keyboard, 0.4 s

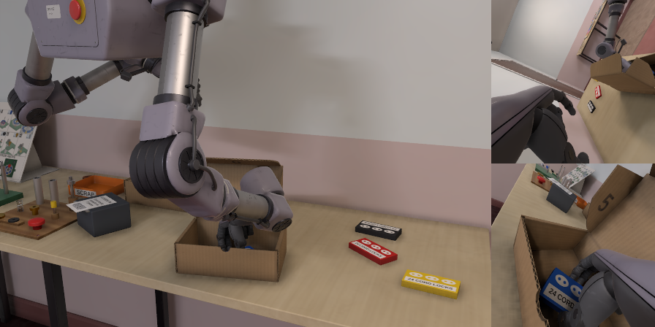R -35 513 1028, 0 100 0, -48 0 88, 50, tips 15 16 124, 23 80 125, 5 80 125, -12 42 56, -28 40 51. L -154 198 1321, 43 88 22, -77 23 60, 41, tips 15 -8 118, 24 -84 120, 5 -44 74, -11 -40 66, -27 -38 59. Base. Camera 533, 0 27 96, 100 1 0

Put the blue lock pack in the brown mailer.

R> f1 x15 thumb 0 -7 1 index 1 4 0 middle 0 4 0 L> x1
